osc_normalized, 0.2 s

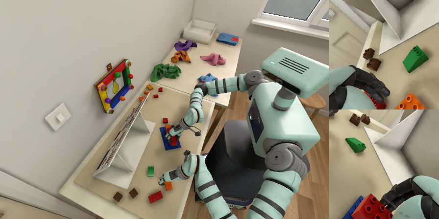R 504 62 69, 1 3 -100, 93 37 2, 26, tips 12 21 104, 17 59 105, 3 60 104. L 504 283 60, 0 0 -100, -92 -39 0, 42, tips 13 -12 104, 18 -66 105, 3 -66 105. Base. Camera 539 528 868, 4 -65 -76, -99 -14 6

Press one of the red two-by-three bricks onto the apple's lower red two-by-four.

[0.000, -0.001, 0.014, 0.000, 0.000, 0.000, 0.69, -0.009, -0.095, 0.024, 0.001, 0.068, 0.015, -0.001, 0.040, 0.009, 0.002, 0.000, -0.001, 0.000, 0.000, 0.000, -0.03, 0.000, 0.000, 0.000, 0.000, 0.000, 0.000, 0.000, 0.000, 0.000, 0.000, 0.000, 0.000]
